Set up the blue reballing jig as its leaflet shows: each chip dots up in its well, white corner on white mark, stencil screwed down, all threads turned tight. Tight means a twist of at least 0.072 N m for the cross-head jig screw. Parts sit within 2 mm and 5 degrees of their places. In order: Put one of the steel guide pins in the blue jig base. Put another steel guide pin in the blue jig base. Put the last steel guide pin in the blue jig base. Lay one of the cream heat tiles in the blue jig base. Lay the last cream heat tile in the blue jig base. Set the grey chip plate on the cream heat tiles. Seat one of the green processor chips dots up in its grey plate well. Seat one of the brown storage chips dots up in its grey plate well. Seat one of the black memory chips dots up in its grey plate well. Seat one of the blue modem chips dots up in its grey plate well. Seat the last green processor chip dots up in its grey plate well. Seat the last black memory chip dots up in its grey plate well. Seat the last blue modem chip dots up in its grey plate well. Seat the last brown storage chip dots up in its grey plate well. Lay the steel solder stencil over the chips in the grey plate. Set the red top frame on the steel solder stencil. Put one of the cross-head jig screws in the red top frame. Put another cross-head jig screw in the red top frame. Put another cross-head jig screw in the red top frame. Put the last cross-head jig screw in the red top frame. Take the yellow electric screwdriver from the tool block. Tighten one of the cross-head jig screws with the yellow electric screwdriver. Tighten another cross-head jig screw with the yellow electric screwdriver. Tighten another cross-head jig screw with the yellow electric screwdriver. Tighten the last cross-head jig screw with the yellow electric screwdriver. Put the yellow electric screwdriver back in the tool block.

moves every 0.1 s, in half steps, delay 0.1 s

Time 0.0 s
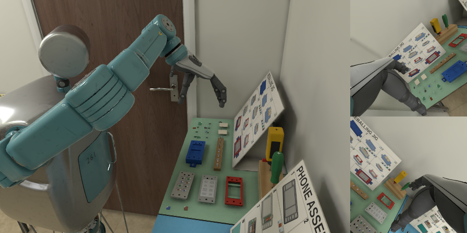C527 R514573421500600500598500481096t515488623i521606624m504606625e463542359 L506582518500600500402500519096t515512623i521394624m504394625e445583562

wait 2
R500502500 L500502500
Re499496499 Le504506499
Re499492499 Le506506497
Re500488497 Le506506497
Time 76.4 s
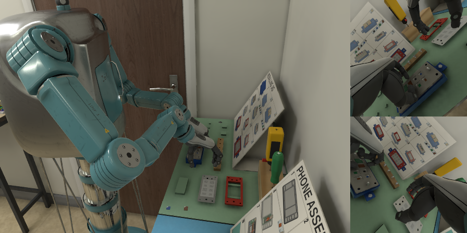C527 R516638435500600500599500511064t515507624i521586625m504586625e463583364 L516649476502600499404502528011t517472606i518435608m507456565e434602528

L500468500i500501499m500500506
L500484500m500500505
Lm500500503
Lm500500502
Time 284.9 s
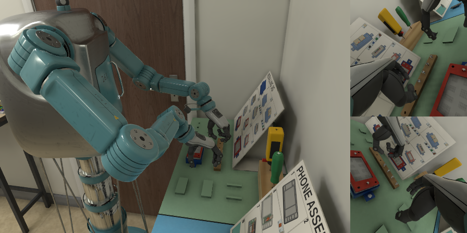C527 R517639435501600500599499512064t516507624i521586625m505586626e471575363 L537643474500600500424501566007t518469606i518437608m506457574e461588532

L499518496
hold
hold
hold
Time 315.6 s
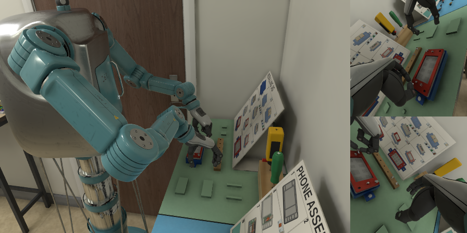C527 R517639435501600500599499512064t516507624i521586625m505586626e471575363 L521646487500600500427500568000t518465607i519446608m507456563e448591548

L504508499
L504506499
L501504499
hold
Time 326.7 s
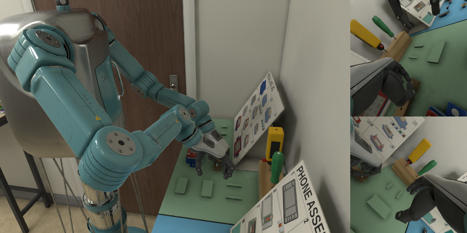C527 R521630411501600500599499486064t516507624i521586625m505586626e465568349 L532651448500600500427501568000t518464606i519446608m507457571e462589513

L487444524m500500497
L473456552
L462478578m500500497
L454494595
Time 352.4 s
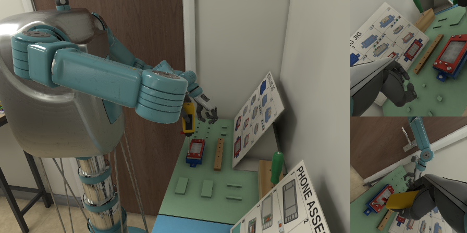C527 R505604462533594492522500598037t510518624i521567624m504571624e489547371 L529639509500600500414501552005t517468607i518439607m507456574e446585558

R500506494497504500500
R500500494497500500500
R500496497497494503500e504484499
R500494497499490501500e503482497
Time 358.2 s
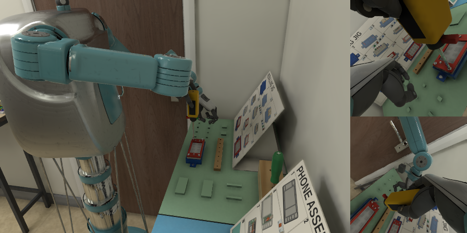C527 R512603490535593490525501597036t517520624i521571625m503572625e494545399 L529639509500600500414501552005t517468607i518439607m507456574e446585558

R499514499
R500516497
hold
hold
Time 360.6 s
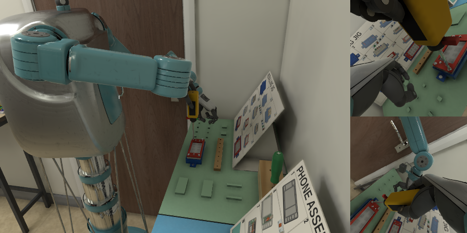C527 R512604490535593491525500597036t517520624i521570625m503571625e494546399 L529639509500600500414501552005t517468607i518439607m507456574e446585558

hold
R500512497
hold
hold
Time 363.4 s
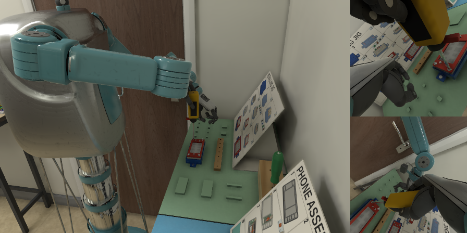C527 R512604490536593492523500597037t512518624i521568624m504571624e494547399 L529639509500600500414501552005t517468607i518439607m507456574e446585558

R501506496499504501500
R501500496499502501500
R501496496499498501500
R501494496499496501500
R501492499499494501500
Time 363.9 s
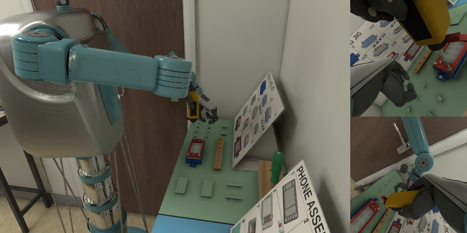C527 R512604490535593492520501598037t514518624i521568625m504572625e494546398 L529639509500600499414501552005t517468607i518439607m507456574e446585558

R500490500500494500500
R500488500500496500500t514534489
R500488500500498500500
R499486501500500500500t512532490
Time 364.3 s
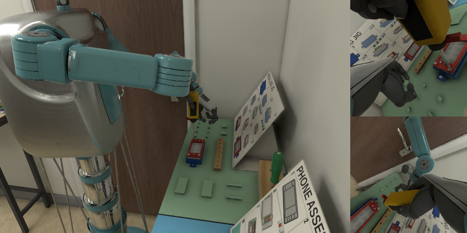C527 R512604490535593495512501599037t518519625i521570625m504572625e494544397 L529639509500600499414501552005t517468607i518439607m507456574e446585558

R499484501
R499484501t510530491i499483495
Rt499528492m500490497
Ri499484495m500491497
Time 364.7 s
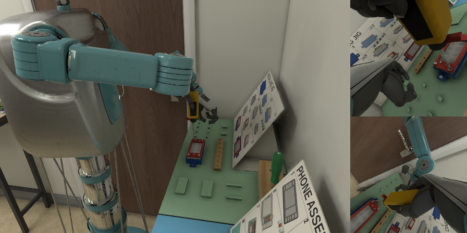C527 R512603490535593495510501599037t519519625i521570625m504571625e494544397 L529639509500600499414500552005t517468607i518439607m507456574e446585558

Rt499527492
Rt500526493i499485496
R497484500499500499500
R497484500499494499500
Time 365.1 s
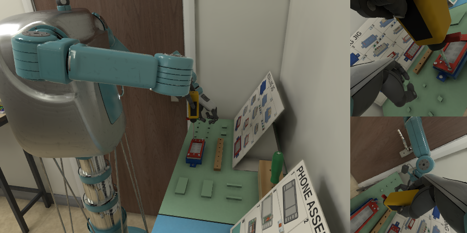C527 R512603490535593495511501599037t517519625i521570625m504572625e494544397 L529639509500600499414500552005t517468607i518439607m507456574e446585558

R497484500501494499500
hold
R497504497499500501500t501530491i500482494m501490496
Rt501531490i500480494m501489496
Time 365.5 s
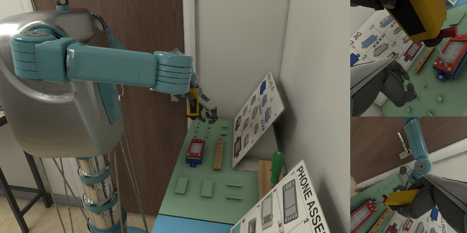C527 R512601490536593497508500600036t517519625i521570625m504571625e495543396 L529639509500600500414501552005t517468607i518439607m507456574e446585558

Rt501532490
hold
Rt502532490
R497502500
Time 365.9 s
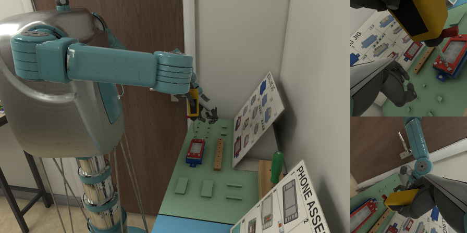C527 R512601490536593496508501600036t516520625i522570625m505572625e495543396 L529639509500600500414501552005t517468607i518439607m507456574e446585558

hold
hold
hold
R518492496500510500500
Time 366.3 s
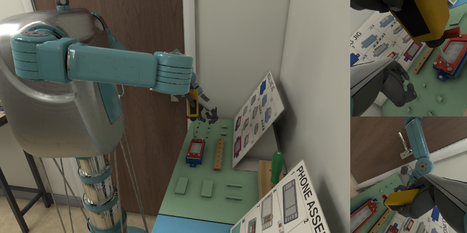C527 R512602490536593496508501600036t516520625i522570625m505572625e495543396 L529639509500600500414501552005t517468607i518439607m507456574e446585558

R537488491500520500500e503486503
R547492490500524500500e501492504
R542500491500524500500e500500508
R528502494500516500500e499504504
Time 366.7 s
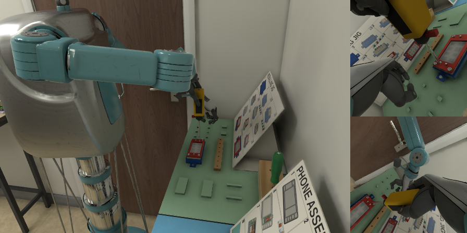C527 R519601488535593491521501598036t517520625i522570625m505572625e495542397 L529639509500600500414501552005t517468607i518439607m507456574e446585558

hold
R500498500
hold
hold
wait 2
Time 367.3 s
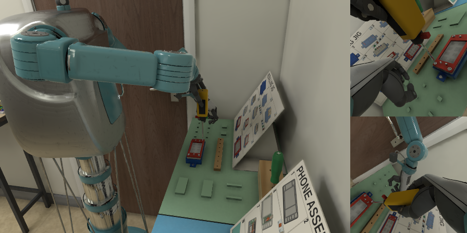C527 R522601487535593490526501597036t517520625i522570625m505572625e495543398 L529639509500600500414501552005t517468607i518439607m507456574e446585558

R501496501
hold
hold
Rt503532490i498480494
hold
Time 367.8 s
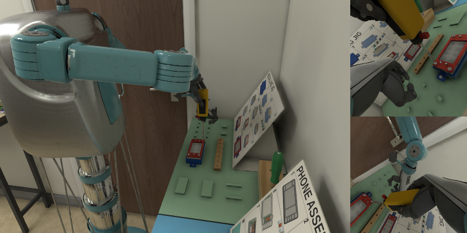C527 R522601488535593490526501597036t517520625i522570625m505572625e495542398 L529639509500600500414501552005t517468607i518439607m507456574e446585558

hold
R497500500
R496502501500498500500
R496504501
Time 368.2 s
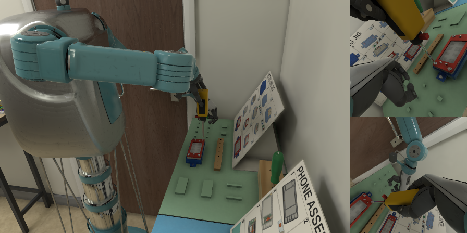C527 R522601488535593490526501597036t517520625i521570625m504571625e495542398 L529639509500600500414501552005t517468607i518439607m507456574e446585558

R499506501
R500506500
R500506500
R499508499
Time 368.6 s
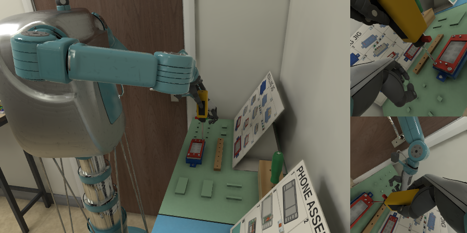C527 R521603488535593490525501597036t517520625i521570625m504571625e495543398 L529639509500600500414501552005t517468607i518439607m507456574e446585558

R499512499
R499514499500500500500
R501514499
hold
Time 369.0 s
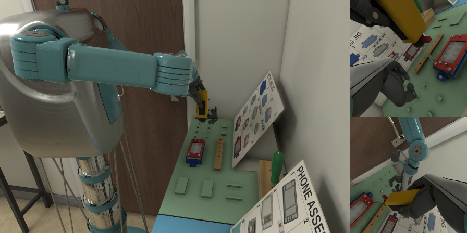C527 R521603488535593491525500597036t516520624i521570625m504572625e494544398 L529639509500600500414501552005t517468607i518439607m507456574e446585558

R500514497
hold
hold
hold
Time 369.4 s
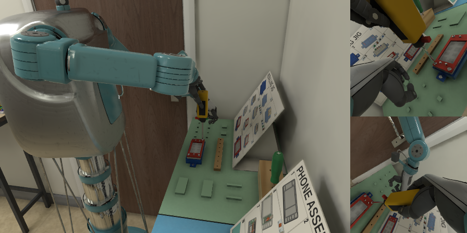C527 R521603488535593491525500597036t516520624i521570625m504572625e494544398 L529639509500600500414501552005t517468607i518439607m507456574e446585558

hold
hold
hold
hold
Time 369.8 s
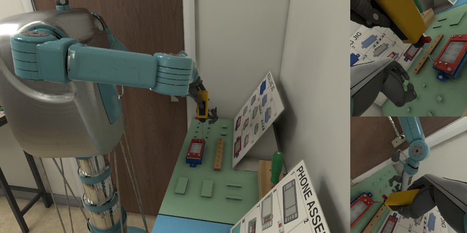C527 R521603488535593491525500597036t516520624i521570625m504572625e494544398 L529639509500600500414501552005t517468607i518439607m507456574e446585558

hold
hold
hold
Rt505532490m500489497
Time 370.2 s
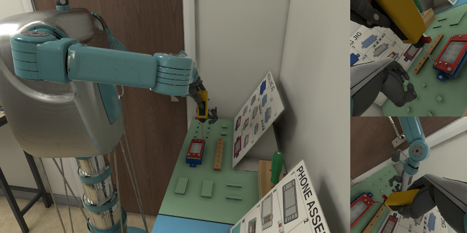C527 R521603488535593491525500597036t516520624i521570625m504572625e494544398 L529639509500600500414501552005t517468607i518439607m507456574e446585558

hold
hold
hold
hold
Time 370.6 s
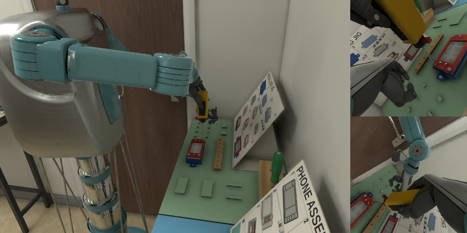C527 R521603488535593491525500597036t516520624i521570625m504572625e494544398 L529639509500600500414501552005t517468607i518439607m507456574e446585558

hold
hold
hold
hold
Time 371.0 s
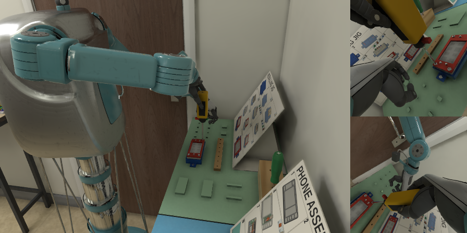C527 R521603488535593491525500597036t516520624i521570625m504572625e494544398 L529639509500600500414501552005t517468607i518439607m507456574e446585558

hold
hold
hold
R499512499
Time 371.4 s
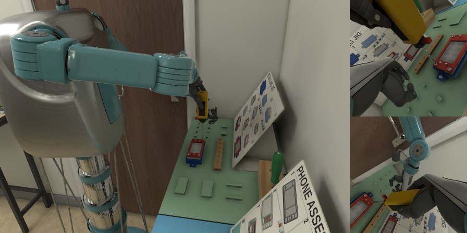C527 R521604488535593491525500597036t516520624i521570625m504572625e494544398 L529639509500600500414501552005t517468607i518439607m507456574e446585558

hold
hold
hold
hold
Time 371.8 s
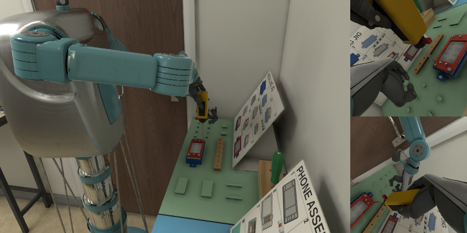C527 R521604488535593491525500597036t516520624i521570625m504572625e494544398 L529639509500600500414501552005t517468607i518439607m507456574e446585558

hold
hold
R500510497
hold
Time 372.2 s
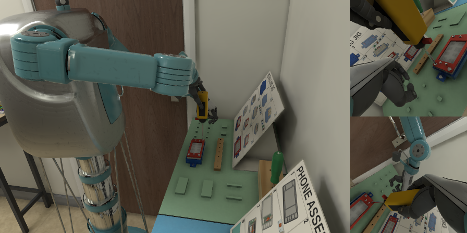C527 R521604488535593491525500597036t516520624i521570625m504572625e494545398 L529639509500600500414501552005t517468607i518439607m507456574e446585558

hold
hold
R500512497
Rt508532490
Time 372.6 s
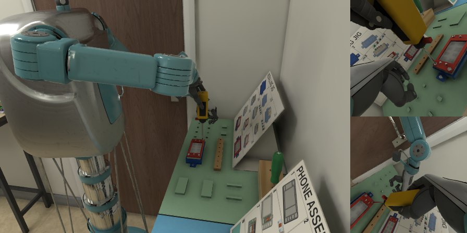C527 R521604488535593491524500597036t513520624i521570625m504572625e494545398 L529639509500600500414501552005t517468607i518439607m507456574e446585558

hold
Rt512533490i499483495
hold
Rt516534490i499486496
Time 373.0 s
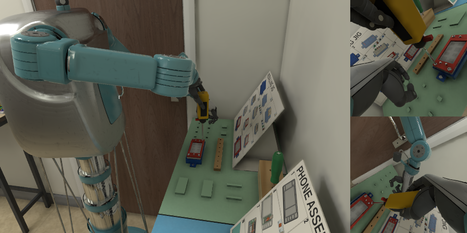C527 R521604488536593492523499597037t509518624i522567624m505572625e494545397 L529639509500600500414501552005t517468607i518439607m507456574e446585558

hold
hold
R501512496t517534490
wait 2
Rt518534490m499490498
hold
Rt519534489
hold
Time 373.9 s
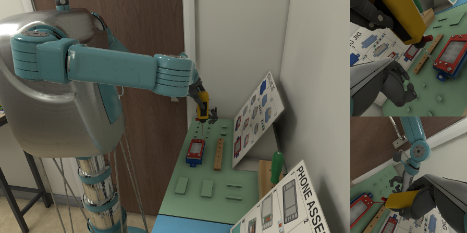C527 R521604488536593492522499597037t511518624i522567625m505572625e494545397 L529639509500600500414501552005t517468607i518439607m507456574e446585558

hold
R499506496499504501500
R499498496499502501500
R500496497499496501500
R500492497499492501500i498484495m499489497
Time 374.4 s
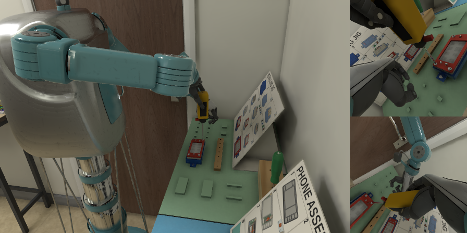C527 R521604488536593493520500598037t513518624i522568625m505572625e494544397 L529639509500600499414501552005t517468607i518439607m507456574e446585558

R500490497499492501500
R499490499500494500500
R499488499500496500500
R499486499500496500500
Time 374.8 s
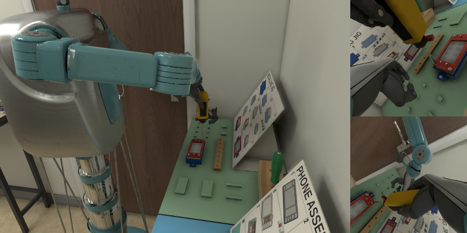C527 R521604488536593496511500599037t517519625i521569625m504572625e495543396 L529639509500600499414501552005t517468607i518439607m507456574e446585558

R499484501
R499482501501502499500t512532490m499490497
hold
Rt499530491i499483495m501490497
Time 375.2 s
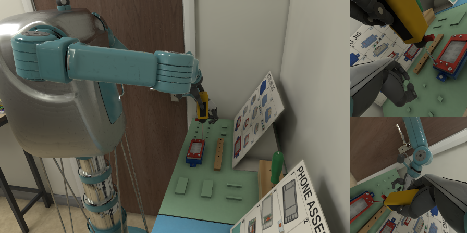C527 R521603488536593497508501600037t519519625i522570625m504572625e495542395 L529639509500600499414500552005t517468607i518439607m507456574e446585558

R497484503500504500500
Rt499529492i499484495
Rt500528492m500490497
R497484500500500500500t500527493
R497482500500494500500i498485496
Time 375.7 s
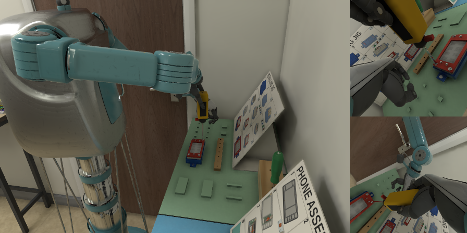C527 R522603488536593496509501600037t517519625i522570625m505572626e495542395 L529639509500600499414500552005t517468607i518439607m507456574e446585558

R497484500500494500500
R496504496t501528492i499483495
Rt501531491i499481495m500489497
Rt502532490i499481494m500489496
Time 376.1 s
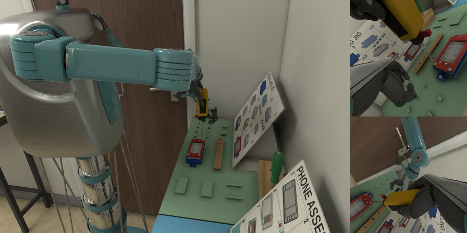C527 R521601488536593498505500600037t517519625i521570625m504572626e495541395 L529639509500600500414501552005t517468607i518439607m507456574e446585558

Ri499480494
hold
Rt501532490
hold
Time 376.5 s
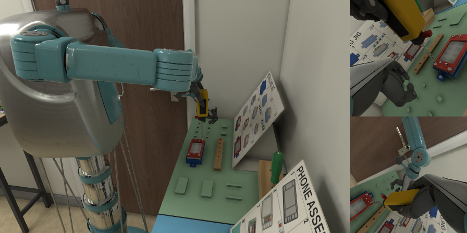C527 R521601488536593498505500600036t517520624i521570625m503572625e495541395 L529639509500600500414501552005t517468607i518439607m507456574e446585558

R499500499
hold
hold
hold
R503482494
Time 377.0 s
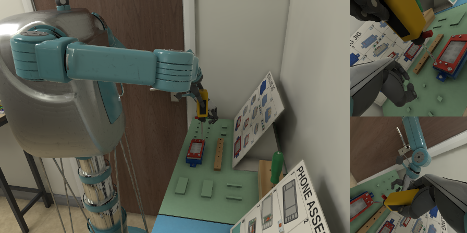C527 R521602488536593498505500600036t517520624i521570625m503572625e495541395 L529639509500600500414501552005t517468607i518439607m507456574e446585558

R507468484e504474487
R520470457500504500500e503470463
R534482429500506500500
R545486409500508500500
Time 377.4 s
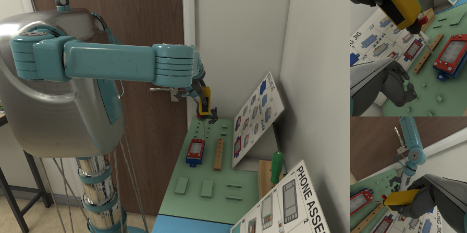C527 R524597482536593497507501600036t517520624i521570625m503572625e495537391 L529639509500600499414501552005t517468607i518439607m507456574e446585558

R548484401500510500500
R548484401500510500500
R548486401500510500500
R548486401499510499500e477482432
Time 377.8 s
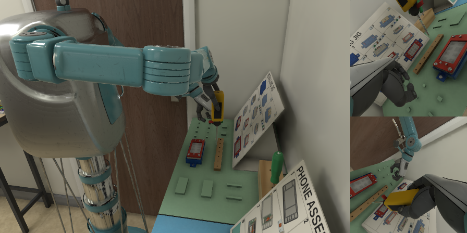C527 R534594461536593495514500599036t517520624i521570625m503572625e493535374 L529639509500600499414501552005t517468607i518439607m507456574e446585558

R549486399499510499500e477482441
R550486401500510500500e474486444
R555488405499510501500
R566490413499508501500
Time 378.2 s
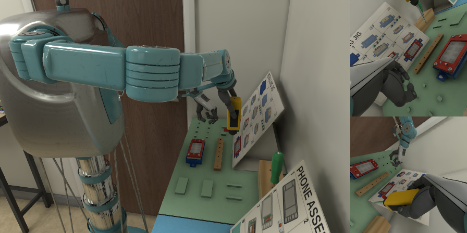C527 R544592439535593492521500598036t517520624i521570625m503572625e487532361 L529639509500600499414501552005t517468607i518439607m507456574e446585558

R579494426500506500500
R592500441
R595504458499502499500
R579504474
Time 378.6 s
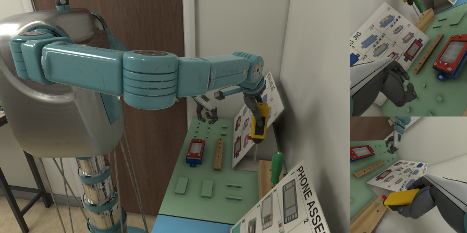C527 R561591424535593491525500597036t517520624i521570625m503572625e486534359 L529639509500600500414501552005t517468607i518439607m507456574e446585558

R555502487
R528500494
hold
hold
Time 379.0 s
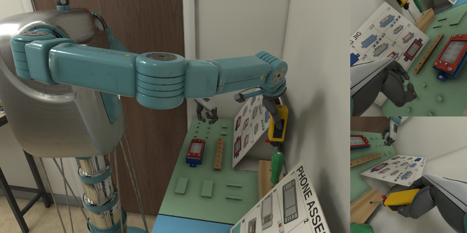C527 R572592421535593491525500597036t517520624i521570625m503572625e490537367 L529639509500600500414500552005t517468607i518439607m507456574e446585558

hold
hold
hold
R499496501
Rt500531490
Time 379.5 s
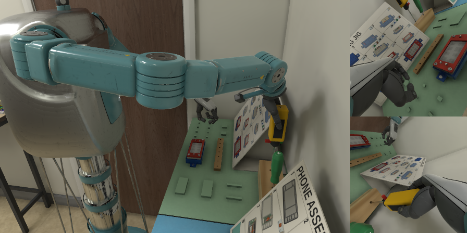C527 R571592421535593490525501597036t517520624i521570625m503572625e490537367 L529639509500600500414501552005t517468607i518439607m507456574e446585558

hold
hold
R500502500501500501500
R501508499
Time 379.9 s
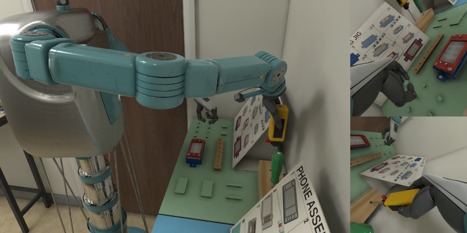C527 R571592421535593490525500597036t516520624i521570625m503572625e490537367 L529639509500600500414501552005t517468607i518439607m507456574e446585558

R500512497501500501500
R500514500
R499514501
R499512501
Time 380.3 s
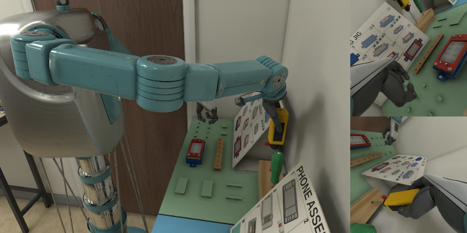C527 R572595421534594491525500597036t516520624i521570625m503572625e490539368 L529639509500600500414501552005t517468607i518439607m507456574e446585558

R500506500
R500502500
hold
hold
hold
